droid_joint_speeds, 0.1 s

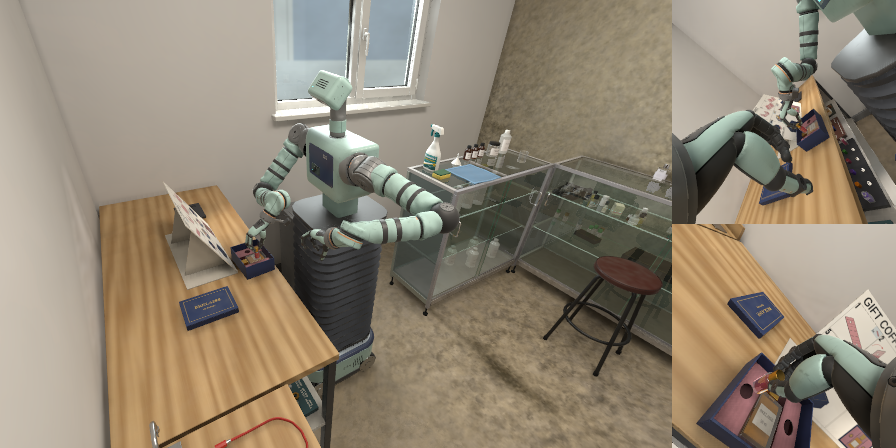R joints 42 10 -60 109 48 -128 116, 382 49 113, 6 0 -100, 100 5 6, 8, tips 13 29 104, 18 51 105, 3 48 104. L joints -32 80 24 126 148 -63 -50, 277 310 232, 11 -32 -94, -31 89 -34, 33, tips 12 0 104, 16 -27 85, 1 -64 103. Torso joints 349. Base. Camera 712 1080 864, -48 -71 -51, -84 53 5

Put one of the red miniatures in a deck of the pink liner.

[0.02, 0.09, -0.21, -0.16, -0.21, 0.40, -0.06, 1.00, 0.000, 0.000, 0.000, 0.000, 0.000, 0.000, 0.000, 0.000, 0.000, 0.00, 0.00, -0.01, 0.00, -0.01, 0.01, 0.00, 0.60, 0.000, 0.000, 0.000, 0.000, 0.000, 0.000, 0.000, 0.000, 0.000, 0.003, 0.000, 0.000, 0.00]
